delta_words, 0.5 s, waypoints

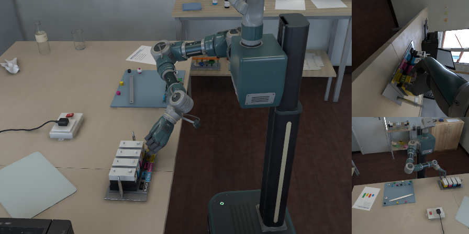R -149 962 1170, -67 74 8, -12 0 -99, 10, tips 15 29 124, 16 63 125, 6 45 63, -10 42 56, -22 41 51. Base. Camera 1768, -3 57 82, 100 5 0

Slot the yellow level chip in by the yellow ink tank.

R left 1 down 11 cw 1 tipleft 1 close 10t501510498i501490497m500499501r501499501l500500500 B500500500
